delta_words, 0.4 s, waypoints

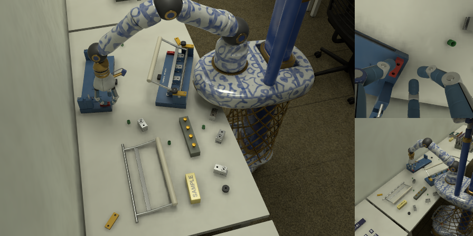R -298 1072 947, 1 100 -8, 6 -8 -100, 32, tips 0 -41 147, 13 7 147, -13 7 147. Base. Camera 1158, 0 78 62, 100 0 0

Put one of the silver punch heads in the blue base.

R right 121 up 2 near 83 tipaway 1 cw 6 tipright 1 open 1t500500500i500501500m500500501 B500500500
